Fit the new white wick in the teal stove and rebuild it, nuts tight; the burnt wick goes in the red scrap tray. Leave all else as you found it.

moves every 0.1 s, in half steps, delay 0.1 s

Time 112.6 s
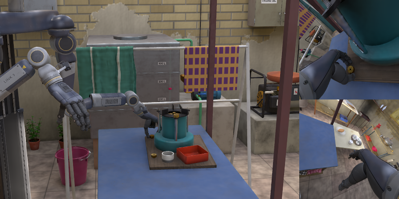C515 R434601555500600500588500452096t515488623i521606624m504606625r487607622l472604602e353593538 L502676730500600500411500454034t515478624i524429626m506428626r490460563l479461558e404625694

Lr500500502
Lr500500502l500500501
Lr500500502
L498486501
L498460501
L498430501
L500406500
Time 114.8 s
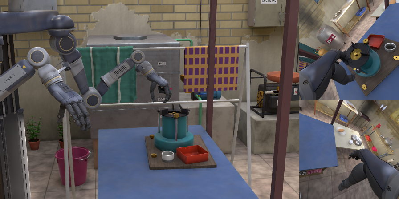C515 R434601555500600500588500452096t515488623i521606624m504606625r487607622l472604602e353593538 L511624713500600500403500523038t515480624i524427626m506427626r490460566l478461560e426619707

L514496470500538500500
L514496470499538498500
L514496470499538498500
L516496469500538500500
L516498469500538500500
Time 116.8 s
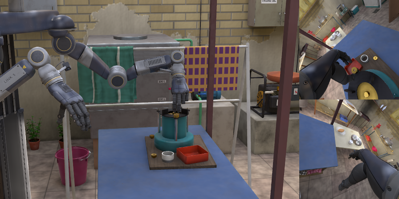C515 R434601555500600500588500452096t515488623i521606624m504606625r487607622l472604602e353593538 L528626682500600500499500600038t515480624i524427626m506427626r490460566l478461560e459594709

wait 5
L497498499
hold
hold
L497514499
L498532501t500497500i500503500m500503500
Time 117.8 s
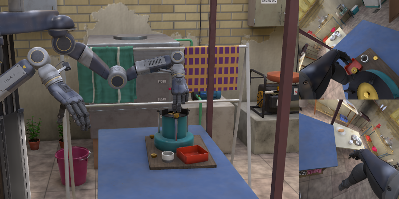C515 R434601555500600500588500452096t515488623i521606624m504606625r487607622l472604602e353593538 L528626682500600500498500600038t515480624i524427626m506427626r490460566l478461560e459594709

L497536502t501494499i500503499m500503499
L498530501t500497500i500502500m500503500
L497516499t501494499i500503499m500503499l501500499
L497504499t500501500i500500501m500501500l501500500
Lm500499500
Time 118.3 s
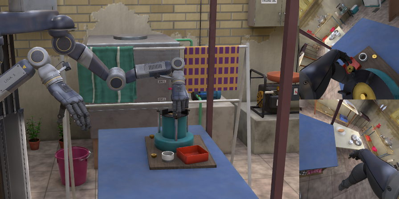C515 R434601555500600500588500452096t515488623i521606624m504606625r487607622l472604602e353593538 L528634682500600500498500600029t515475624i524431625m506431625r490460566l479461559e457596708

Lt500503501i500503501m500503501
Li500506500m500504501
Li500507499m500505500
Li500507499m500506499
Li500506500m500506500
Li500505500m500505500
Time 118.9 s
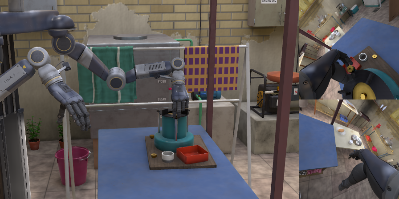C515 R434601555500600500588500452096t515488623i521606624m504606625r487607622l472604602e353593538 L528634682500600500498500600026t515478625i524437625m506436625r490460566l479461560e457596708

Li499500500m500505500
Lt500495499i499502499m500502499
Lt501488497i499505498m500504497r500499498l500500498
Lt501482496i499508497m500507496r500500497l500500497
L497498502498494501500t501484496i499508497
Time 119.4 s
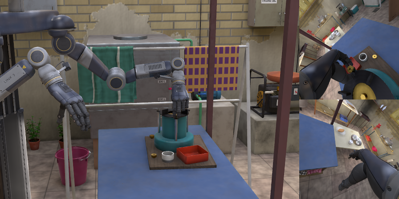C515 R434601555500600500588500452096t515488623i521606624m504606625r487607622l472604602e353593538 L528634682500600500498500600020t515475624i523440625m506440625r490460566l479461559e457596708

L497498502500460500500t500488498i499507498m500506498r500500497l501500497
L497498499500424500500m499506497r500500497
L496498500499408498500t501488497m499507497l501499498e432566493
L497498502499406498500t503486496i499507497m499508496r500500497l500500498
L496500500500406500500t504484496i498509497m500510496l500500498
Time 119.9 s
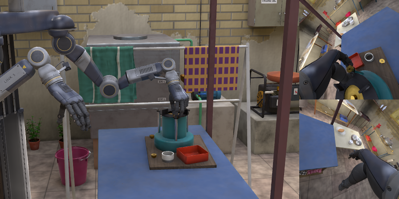C515 R434601555500600500588500452096t515488623i521606624m504606625r487607622l472604602e353593538 L528634682500600500453500588018t514473624i524441625m506439625r490460561l479460555e447607707

L496498500500412500500t504484495m500511495r500499497l500500498
L496498500500446500500l500499498
L496498500500482500500i498510496
Lr499499499l500499499
hold
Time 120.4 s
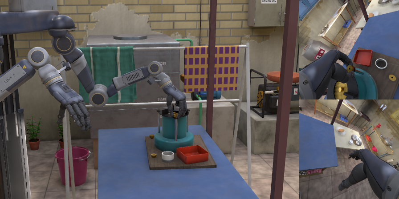C515 R434601555500600500588500452096t515488623i521606624m504606625r487607622l472604602e353593538 L529634682501600499411501545017t515471624i523440625m507438625r490459557l479460552e436615702

hold
L494498499501458502500t502488497i499509497m499508497r500499499l500499499
L494498499501414502500t502489497
L494498499501398502500t502491498i499508497m499507497r500499499
L494500499501396502500t502492498m499509496r500499499
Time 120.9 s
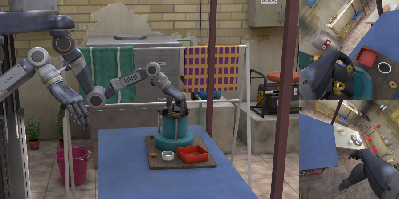C515 R434601555500600500588500452096t515488623i521606624m504606625r487607622l472604602e353593538 L529634682501600500401501515017t515471624i524440625m506438626r490458556l478458551e434617699

L494500499501396502500
L494498499501398502500t502493498
L494498499501398502500i498508498m500508497e555466460
L493498497501396502500t500493498m500507497
L493498497501396502500
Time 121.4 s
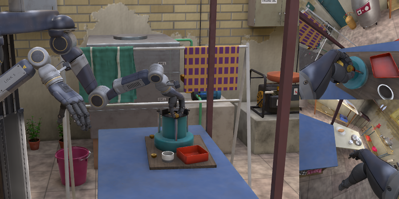C515 R434601555500600500588500452096t515488623i521606624m504606625r487607622l472604602e353593538 L529634683501600499432500426018t517472624i524440625m506439625r490457556l478458551e442613689

L495498496501404502500t500494499i499506498m500505498
L494498494502440503500t500498500i500502500m500502500
Lt501500500i500499500m500499500
Lt501502500i500498500m500498500
L493498497499510503500t501503499i500497499m500497499
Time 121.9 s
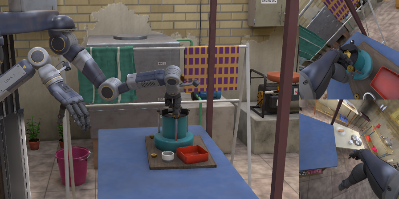C515 R434601555500600500588500452096t515488623i521606624m504606625r487607622l472604602e353593538 L529633683501600501492501400020t516473624i524439626m506438626r490457556l478458551e453602679

L496500498499548503500t500505500i500496500m500496500
L497500499498588501500t500502500i500497499
L496498500500604500500t500499501m500498500
L496498500500608500500t500498500
L498498501500608500500e449534551
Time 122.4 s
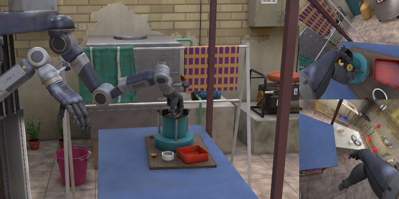C515 R434601555500600500588500452096t515488623i521606624m504606625r487607622l472604602e353593538 L528634682500600500441500419028t517477624i524433625m506433626r490457556l478458551e443611687

L500500500500608500500i500501501m500501500
L500500500500608500500i500499501m500499500r500500501l500500501
L498498501500608500500
L497498502499608498500i500497500m500498500r500501502
L499498503497608499500t499501501l501502503
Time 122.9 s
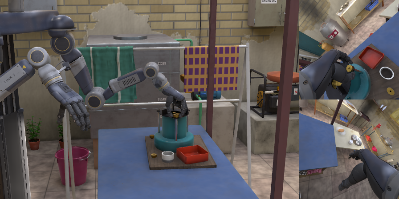C515 R434601555500600500588500452096t515488623i521606624m504606625r487607622l472604602e353593538 L528634682500600501400500509028t517475624i524433626m506432625r490457556l478458551e434617698

L499498503498608501500r500502506l501502505
L499500503498608501500m500499500l500501503
L498500501500608500500t499500500r500501503l500500502
L497498502500606500500r500500502l500500502
L497498502500602500500r500500502
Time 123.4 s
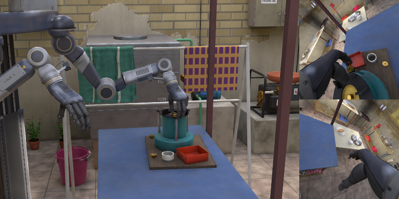C515 R434601555500600500588500452096t515488623i521606624m504606625r487607622l472604602e353593538 L528634682500600500456500590030t516476625i524430626m506430625r490460562l478460556e448606707

L498498501500596500500t498498500i499503500m500502500r500500504l501501503
L497496499500566500500t499495500i499507500m500505500
L496498500m500505500
Lt500500499i500507500m500505500l500500501
L496498500t500501500i500506500m500505500
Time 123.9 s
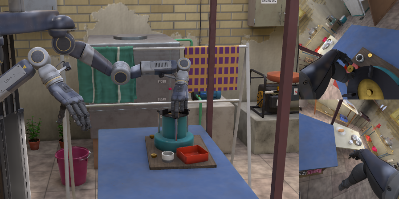C515 R434601555500600500588500452096t515488623i521606624m504606625r487607622l472604602e353593538 L529634682500600500523500597024t515474625i523436626m506434625r490460566l479461559e463589708

Li500507500m500505500
L497498499500498500500i500501499m500505500
L498500501500472500500m500506500
L498500501500436500500t501496499i500504499m500501499
L497500502500412500500t501492498i499507499m500502498r500500499l500500499
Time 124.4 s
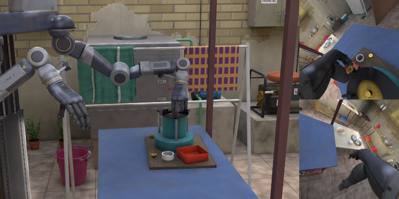C515 R434601555500600500588500452096t515488623i521606624m504606625r487607622l472604602e353593538 L528633682500600500514500599021t515476625i524440626m506440626r490460566l479461560e461591708

L497500502500400500500t501487497i499508498m500504497r500500497l500500497e425578500
L497498502500394500500t502486497i499508497m500506497l501500497
L496498500500392500500m500507497r500500497
L496498500500392500500r500500497l501499498
L496498500500392500500t504489498i498508498m499508497r500500497l501499498
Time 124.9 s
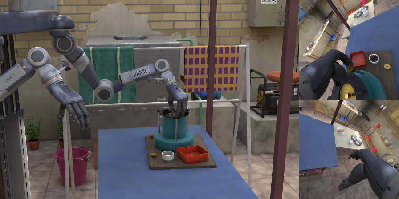C515 R434601555500600500588500452096t515488623i521606624m504606625r487607622l472604602e353593538 L529634682500600500429500570017t513473624i525442626m507439626r490460563l479461557e441611706

L496498500500392500500r500500497l500500498
L496498500502392499500r500500497l500500498
L494500499503392501500
L494500499501392502500i497510496m500509496r500499497l500499498
L494500499501392502500
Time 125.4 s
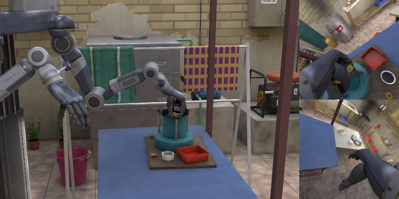C515 R434601555500600500588500452096t515488623i521606624m504606625r487607622l472604602e353593538 L529633682501600499403500475017t515472624i525440627m506438626r490460559l479460554e435617696

L494500499501392502500
L494498499502392503500i498511497r499499499l500499499
L493498497502392503500e572436450
L492498495501410502500t500494498i499506498m500505498
L492498495501452502500t500499500i500501500m500501500r501500500l500501500
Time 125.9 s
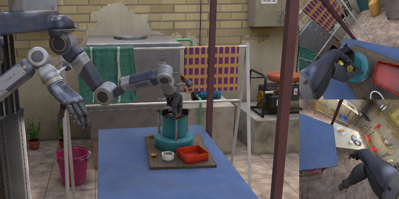C515 R434601555500600500588500452096t515488623i521606624m504606625r487607622l472604602e353593538 L529633683501600499471500404017t516472625i524441626m506439625r490458557l478458552e450606683

Lt500501500i500499500m500499500l500501501
Lt500502500i499498500m500497500
Lt500503500i499497499m500497499r500501500
Lt500506500i500493499m500494500r500501502l501500501
Lt500503500i499491498m500494500r499501504l500500503
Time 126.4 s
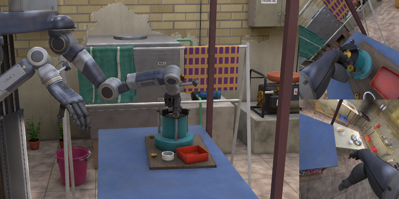C515 R434601555500600500588500452096t515488623i521606624m504606625r487607622l472604602e353593538 L528633682501600500492500400024t516474625i524436627m507435626r491459557l478459552e453602680

Lt499501500m500496500
L498498501i500497500r499499505l500501502
Li500501501l500500502
Lt500499500r500499503
Li500502500r500500502l500500502
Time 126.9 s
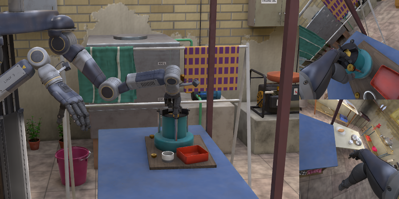C515 R434601555500600500588500452096t515488623i521606624m504606625r487607622l472604602e353593538 L528633682500600500491500400033t515477625i524428626m507430625r490459563l478460556e454602680

hold
L499498503
Lr500501501l501500501
hold
L497500502r500501501
Ll500501501
L497500502500502500500
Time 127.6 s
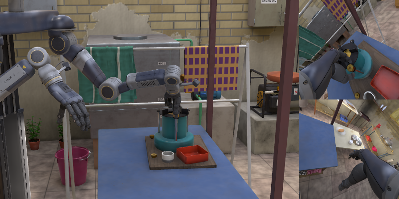C515 R434601555500600500588500452096t515488623i521606624m504606625r487607622l472604602e353593538 L528633682500600500491500400031t515476625i524430626m507430625r490460566l479460558e454602680

L498498501500536500500
L501500502500580500500
L498500501500604500500
L497498502500608500500
L498498501500608500500
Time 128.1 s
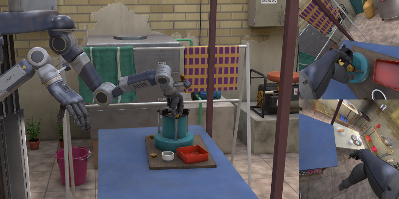C515 R434601555500600500588500452096t515488623i521606624m504606625r487607622l472604602e353593538 L529634682500600500444500417031t515476625i524430626m507430625r490460566l478461559e445611687

L498500501500608500500
L498500501500608500500
L498500501499608498500e489502542
L498498501499608498500
L499500503500608500500
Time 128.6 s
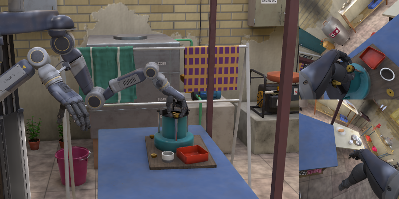C515 R434601555500600500588500452096t515488623i521606624m504606625r487607622l472604602e353593538 L528634682500600500400500505031t515476625i524430626m507430625r490460566l478461559e434617698

L499500503498608501500
L499498503498608501500
L498498501498608501500
L498498501498608501500
L497498502500602500500
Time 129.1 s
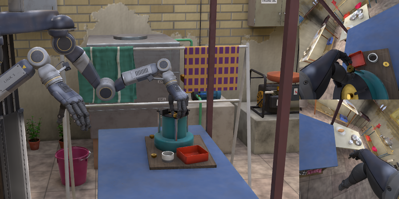C515 R434601555500600500588500452096t515488623i521606624m504606625r487607622l472604602e353593538 L529634682500600500452500588031t515476625i524430626m507430625r490460566l478461559e447607708

L497498502500594500500
L497496499500574500500t500494500i500506500m500505500
L497496499500536500500
Li500506500m500505500
Lt500500499i500506500m500506500
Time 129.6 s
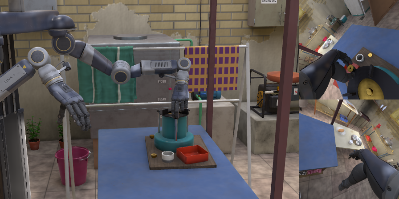C515 R434601555500600500588500452096t515488623i521606624m504606625r487607622l472604602e353593538 L529633682500600500523500597024t515473625i524434626m507433625r490460566l478461559e463588708

Li500506500m500505500
L496500500500498500500i500501500m500506500
L497500499500480500500t500496500i499503499m500501499l501500500
L498500501500446500500t501490498i499504498m499502498r500499498l501500499
L497500502499420498500t501489498i499505498r500500497l501499497
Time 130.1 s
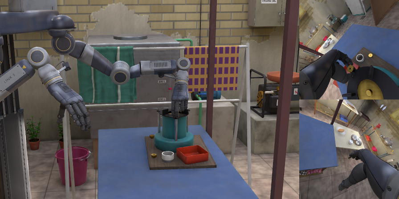C515 R434601555500600500588500452096t515488623i521606624m504606625r487607622l472604602e353593538 L529633682500600500517500599020t515474624i524438626m507439626r490460566l478461559e462590708

L497498502499404498500
L497498499500396500500t502490498i499506499m500503499r500500497l501500497
L497498499500392500500t503490497i499507498m500505498r500500497l500500498
L497498499500392500500t503489497l500500498
L497500499500392500500r500500497l500500498
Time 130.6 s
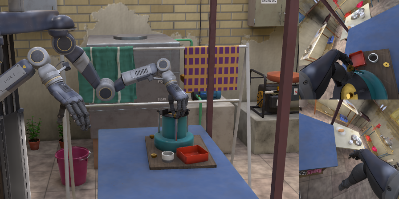C515 R434601555500600500588500452096t515488623i521606624m504606625r487607622l472604602e353593538 L529633683500600500433500574018t514471624i524438626m506438625r490460562l479460555e443610706

L496498498500392500500l500499498
L496498498500392500500i499508498r500499497l500499498e484514467
L498500497502394499500
L498498497503394501500r500499498l500499498
L499498498501392502500
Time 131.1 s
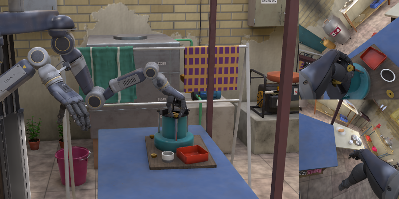C515 R434601555500600500588500452096t515488623i521606624m504606625r487607622l472604602e353593538 L529633683500600499402500482018t514471624i524438626m506438625r490459558l478459552e435617697

L499498498501392502500
L499498498503392501500r500499499
L499498498503392501500
L499498498501400502500t502492498i499506498m500503499e569432452
L498498497501438502500t501497500i500502500m500501500
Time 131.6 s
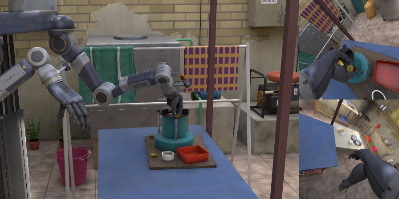C515 R434601555500600500588500452096t515488623i521606624m504606625r487607622l472604602e353593538 L529633683501600500464500407018t514471624i524438626m506439625r490458556l478458551e448607684

L497496499501478502500t500501500i500499500m500499500r500501501
Lt501502500i500498500m500498500
L497498499498510501500t501503500i500497500m500497500
L499500498498548501500t501504500i500496500m500496500
L497500499500586500500i499493499m500495500r500500502l500501504
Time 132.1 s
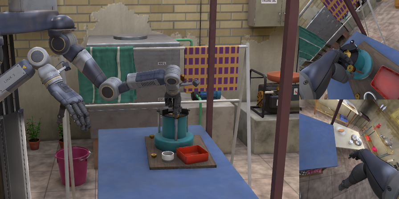C515 R434601555500600500588500452096t515488623i521606624m504606625r487607622l472604602e353593538 L529633683500600500489500401023t514474624i524436626m506436625r490459557l478458551e453602681

L497498502500604500500t500501500i499495499m500495500r500501506l500501503
L497498502500608500500l501502506
L498500501500608500500t501500500m500499500r500500503l500501503
L498500501500608500500r500500502l500500503
L500498500500608500500r500500502l500500502e476512544
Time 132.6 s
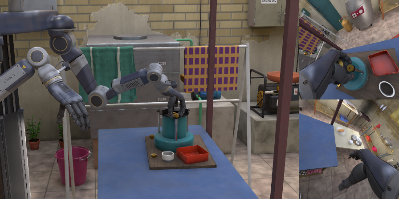C515 R434601555500600500588500452096t515488623i521606624m504606625r487607622l472604602e353593538 L528633682500600500413500450031t514476624i524430625m506430625r491460563l479460557e438615693

L498500501500608500500
L498500501499608498500r499500502l501501502
L498498501497608499500
L499498503498608501500
L499498503498608501500
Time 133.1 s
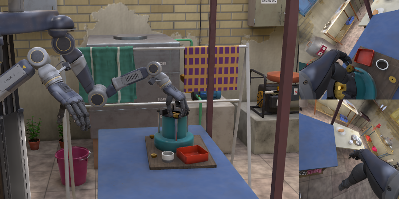C515 R434601555500600500588500452096t515488623i521606624m504606625r487607622l472604602e353593538 L528633682500600501412500548031t515476624i524430625m506430625r490460565l479461559e437615703

L498498501498608501500
L498498501500606500500
L497498499500600500500
L496496500498594501500m500501500
L496496500498566501500t500496500i500505500m500505500
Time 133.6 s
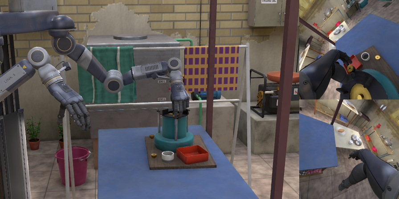C515 R434601555500600500588500452096t515488623i521606624m504606625r487607622l472604602e353593538 L529634682500600500493500600031t515476624i524430625m506430625r490460566l479461560e456597710

L497496502499528498500
Li500505500m500505500
Lt500497500i500505500m500505500
L497500499500474500500t500497500i500505500m500505500
L499500498501438502500t500501500i500505500m500502500
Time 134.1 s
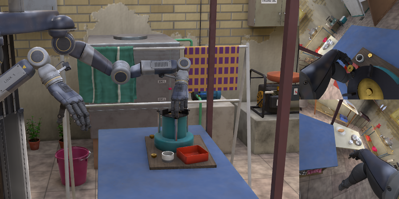C515 R434601555500600500588500452096t515488623i521606624m504606625r487607622l472604602e353593538 L529633683500600499523501597022t515473624i524436625m506436625r490460566l479461560e463588708

L497500499501414502500t500497499i500500499m500501499
L496500500502402499500t501492498i499501499m500502498r500499499l500500498
L496498500502394499500t502487497i499503499m500504498r500500497l501500497
L497498499499392498500e429562481
L497498499499392498500i499506499m500505499r500500497l501499497
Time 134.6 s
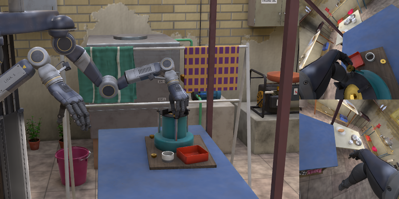C515 R434601555500600500588500452096t515488623i521606624m504606625r487607622l472604602e353593538 L529633683500600501447499585019t514471624i523437625m506438625r490460564l479461558e446608708

L497498499500392500500m500506498r500500497
L499498498500392500500i499506498l500500498
L498498497502392499500r500500497l500500498
L498498497502392499500
L499498498502392499500r500499497l500499498
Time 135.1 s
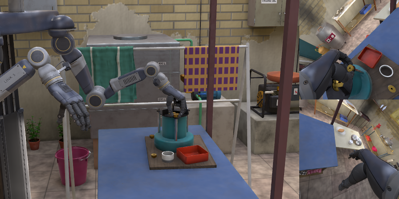C515 R434601555500600500588500452096t515488623i521606624m504606625r487607622l472604602e353593538 L529633683500600500400500498018t514471624i523437625m506438625r490460560l479461554e435617699

L499498498503392501500
L499498498501392502500e559462455
L499498498500392500500r500499499l500499499
L499498498503392501500
L497496499503404501500t502494499i500504499m500504499
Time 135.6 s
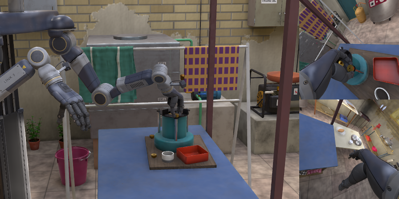C515 R434601555500600500588500452096t515488623i521606624m504606625r487607622l472604602e353593538 L529633683500600499450499414018t514471624i523437625m506438625r490459557l478459552e446610687

L497496499501446502500t500498500i500501500m500501500l500501500
Lt500501500i500499500m500499500r500501500l500501501
Lt500502500i500497500m500498500
L497498499t500503500i500496500m500497500
Lt500504500i500495500m500494500r500500501
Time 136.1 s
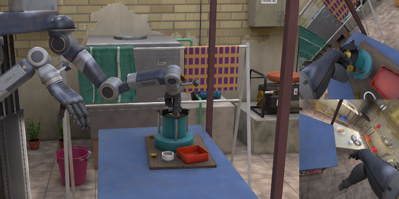C515 R434601555500600500588500452096t515488623i521606624m504606625r487607622l472604602e353593538 L529633683500600500492500400021t514472624i524435625m506436626r490459557l478460552e454602680

Lr500500504l501500502
L498500501500504500500t501502500r500501504l501502503
L499500503500540500500r500500506l501501505
L499500503500584500500
L497500502500604500500r500499503
